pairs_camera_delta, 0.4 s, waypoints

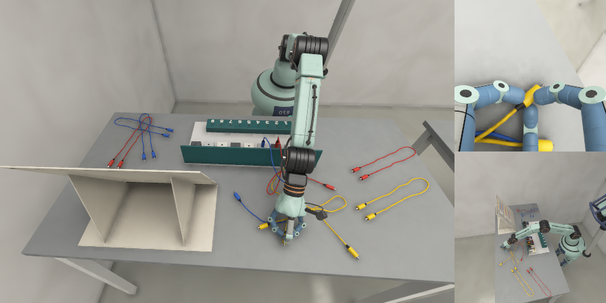R 179 269 667, -11 97 21, -93 -3 -35, 13, tips 0 -16 132, 11 6 132, -12 7 133. Base. Camera 688, -2 -67 -74

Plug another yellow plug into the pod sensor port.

position x=+0 y=-3 z=-3 rotation rx=+0.2 ry=+0.0 rz=+0.1 grip=-13 thumb thumb_x=+0 thumb_y=+3 thumb_z=-2 index index_x=-4 index_y=-2 index_z=-2 middle middle_x=+6 middle_y=-5 middle_z=-4 | base forward=+0 left=+0 turn_left=+0.0
